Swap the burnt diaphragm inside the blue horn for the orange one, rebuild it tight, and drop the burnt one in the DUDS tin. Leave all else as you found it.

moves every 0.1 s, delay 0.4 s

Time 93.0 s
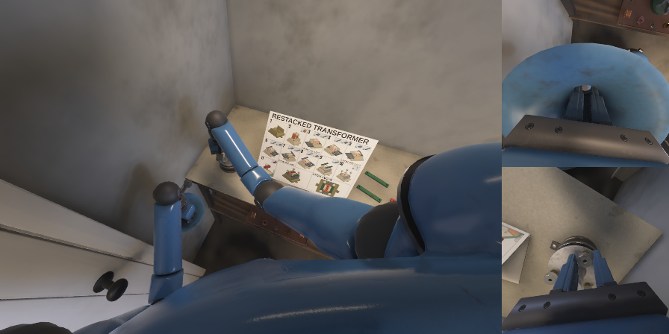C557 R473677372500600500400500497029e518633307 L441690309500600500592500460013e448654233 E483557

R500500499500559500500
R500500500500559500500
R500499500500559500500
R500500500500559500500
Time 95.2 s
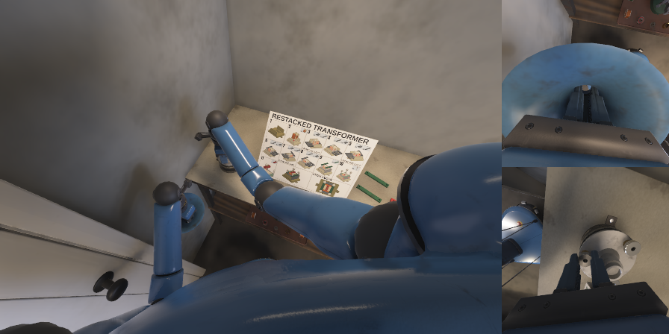C557 R474677372500600500482500598022e518633307 L441690309500600500592500460013e448654233 E483557

R500500499500440500500
R500500499500440500500
R500500499500441500500
R500500499500441500500
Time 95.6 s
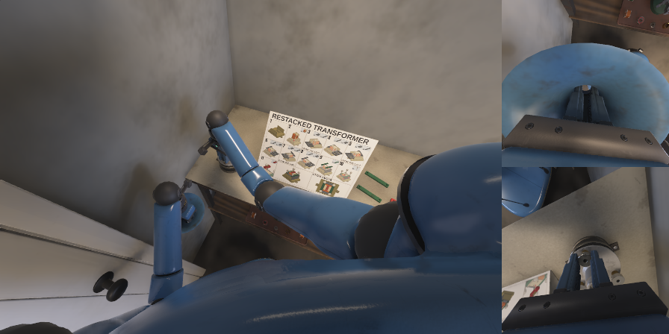C557 R474677372500600500412500548022e518633307 L441690309500600500592500460013e448654233 E483557

R500500499500440500500
R500500499500440500500
R500500499500441500500
R500500499500441500500
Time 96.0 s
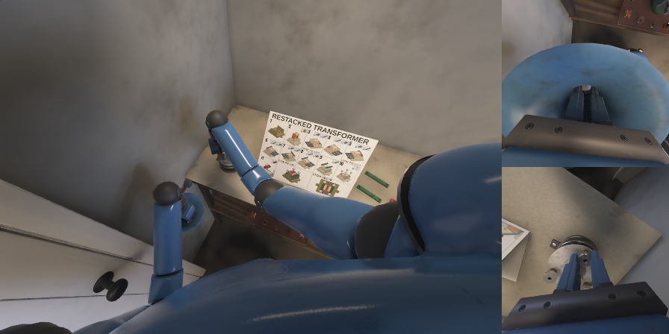C557 R474677372500600500408500461022e518633308 L441690309500600500592500460013e448654233 E483557

R500500499500440500500
R500500500500440500500
R500499500500441500500
R500499500500441500500
